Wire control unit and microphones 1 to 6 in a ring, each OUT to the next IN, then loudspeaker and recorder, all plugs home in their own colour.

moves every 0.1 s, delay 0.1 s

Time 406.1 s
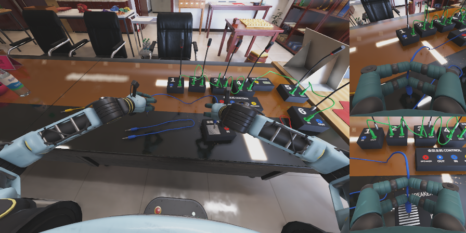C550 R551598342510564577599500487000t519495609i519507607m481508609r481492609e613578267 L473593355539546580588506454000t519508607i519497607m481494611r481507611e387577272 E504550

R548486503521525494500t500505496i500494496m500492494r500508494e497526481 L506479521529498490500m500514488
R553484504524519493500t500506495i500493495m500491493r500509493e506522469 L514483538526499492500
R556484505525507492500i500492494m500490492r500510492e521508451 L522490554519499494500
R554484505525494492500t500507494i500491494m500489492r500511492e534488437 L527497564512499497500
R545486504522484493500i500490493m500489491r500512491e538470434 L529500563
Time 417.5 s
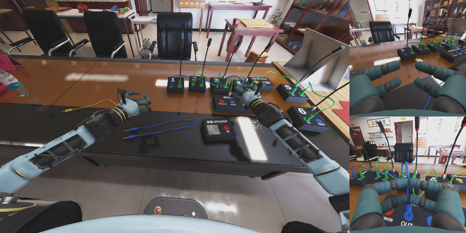C550 R587593375485509599599502515000t519495609i519507608m481508609r481493609e616589247 L470587352547517587588500452023t519520609i519480609m481480609r481520609e384583256 E504550

R499506502
R499505502
R500506501
R500505499
R500504498
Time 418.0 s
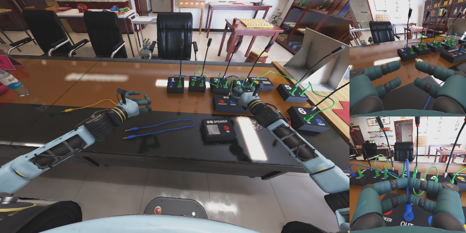C550 R586596377485510598599502515000t519495609i519507608m481508609r481493609e615591249 L470587352547517586588500452023t519520609i519480609m481480609r481520609e384583256 E504550

hold
hold
hold
hold
R500504500
R499509500
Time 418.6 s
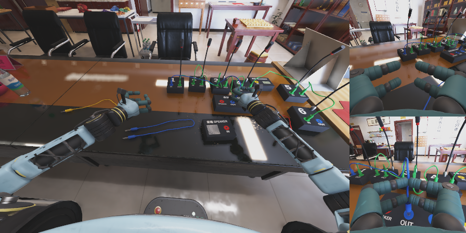C550 R586597376485510598599502515000t519495609i519507608m481508609r481493609e614591248 L470587352547517586588500452023t519520609i519480609m481480609r481520609e384583256 E504550

R499514501
R500516501
R500518501t500505496i500495497m500493495r500507495
R500517501i500494496m500492494r500508494
R501517500t500506495i500492495m500491493r500509493
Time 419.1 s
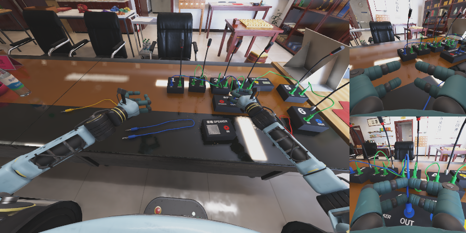C550 R586600377485509598599502515000t519495609i519507608m481508609r481492609e613594249 L470587352547517587588500452023t519520609i519480609m481480609r481520609e384584257 E504550

R501517500t500507494i500491494m500489492r500511492 L501500501
R501515501t500506495i500493495m500492494r500508494
Rt500504496i500495497m500494496r500506496
Rt500505496m500493496
Ri500494497r500507496
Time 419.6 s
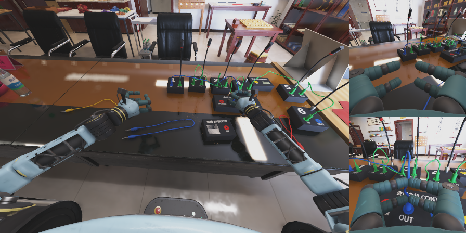C550 R586603378485510598599502515000t519495609i519507608m481507608r481493608e611595249 L470587352547517587588500452023t519520609i519480609m481480609r481520609e384584257 E504550

Ri500495497m500494496r500506496
Rt500503498i500497499m500496498r500504498
hold
R500508501
R500509501
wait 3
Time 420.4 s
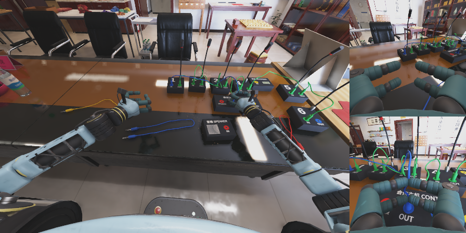C550 R587604378485510598599502515000t519495610i519507608m481508608r481493608e611596249 L470587352547517587588500452023t519520609i519480609m481480609r481520609e384584258 E504550

hold
R500509501
R500510501
R500511501
R500510501
R500506501
R500501501r500503498
R500500501t500499498i500501499m500500499r500499499
Rt500491499i500507500m500507500r500492500
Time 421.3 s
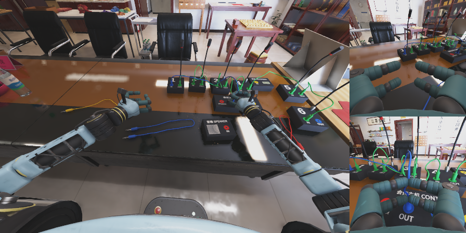C550 R587604378485510598599502515000t519495610i519507608m481508608r481493608e611596249 L470587352547517587588500452023t519520609i519480609m481480609r481520609e384584257 E504550

Rt500486500i500512501m500512501r500488501
Rt500487500i500512501m500512501r500488501
Ri500508501m500510501
Rm500504500r500496500
Rt500499500i500501500
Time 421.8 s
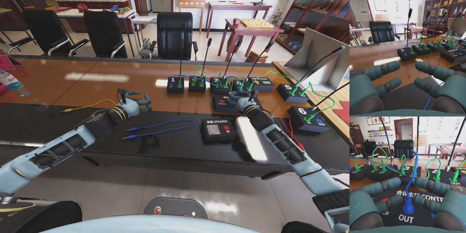C550 R586604377485510598599502515023t519480609i519519609m481519609r481481609e611596248 L470587352547517586588500452023t519520609i519480609m481480609r481520609e384583256 E504550

hold
Rt500501500
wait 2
R502497489 L500502496496503502500
R504495477 L499505494492506505500
R506491463e514494467 L498508490486510508500
R507488452e516491457 L497510488482512511500
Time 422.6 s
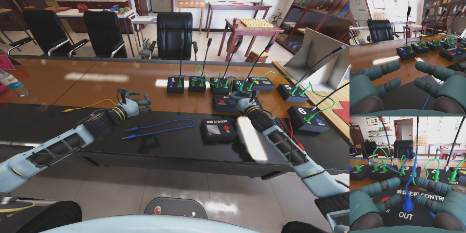C550 R587603375485510598599502514024t519480609i519520609m481521609r481480609e612596245 L470588351549521585587500450023t519520609i519480609m481480609r481520609e383580257 E504550

R508484444501500499500e517486449 L495513486479514514500
R509481440e514483444 L494514484478516517500
R508477442500500499500e513478446 L495515482477518519500
R507474448498500499500e513471452 L496515480477519520500
R505474459496500498500e514466464 L498516479477519521500
